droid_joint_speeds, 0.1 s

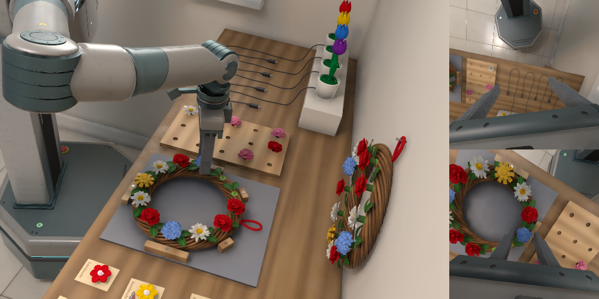R joints -38 104 30 124 -86 77 -139, 437 -462 56, 0 -1 -100, 0 100 -1, 50. L joints 122 16 -86 107 -57 93 -87, 441 -10 313, 0 0 -100, 0 100 0, 128. Torso joints 585. Camera 346 -1194 728, 14 75 -65, 99 -8 12

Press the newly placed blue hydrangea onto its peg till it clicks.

[0.16, 0.00, 0.03, 0.00, 0.12, 0.14, -0.02, 0.61, 0.00, 0.00, 0.00, 0.00, 0.00, 0.00, 0.00, 0.00, 0.000]
